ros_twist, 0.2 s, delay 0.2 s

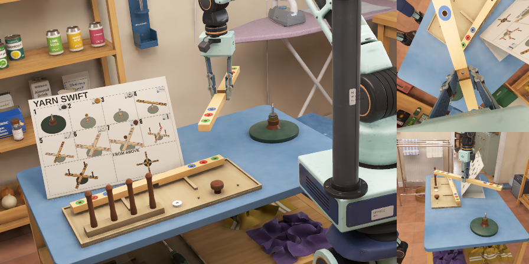R 576 207 1047, 1 0 -100, 47 88 1, 32. Camera -1073 648 1677, 89 -19 -40, -25 -96 -9

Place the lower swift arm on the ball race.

twist: {linear: {x: 0.125, y: -0.208, z: 0.015}, angular: {x: -0.01, y: -0.02, z: 0.73}}
gripper: {position: 0.001}
